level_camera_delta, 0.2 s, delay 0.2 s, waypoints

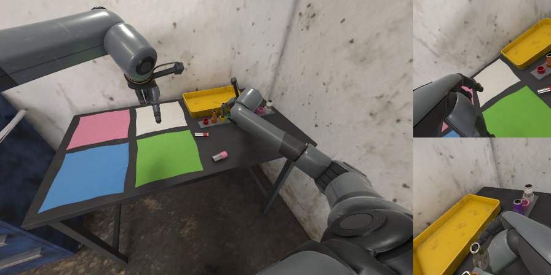R 90 419 675, -66 61 44, 68 24 69, 5, tips 16 30 123, 25 59 125, 6 45 63, -14 43 56. L -168 286 447, 0 100 0, 38 0 -92, 71, tips 17 13 122, 29 -105 124, 6 -44 75, -13 -40 67. Base. Camera 1311, 0 68 74, 100 0 0

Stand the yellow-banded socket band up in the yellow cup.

R500506498504500499495t505520494i498481491m500500500r500498501 L500500500500500500501t500500500i500500500m500500500r500501500 B500500500
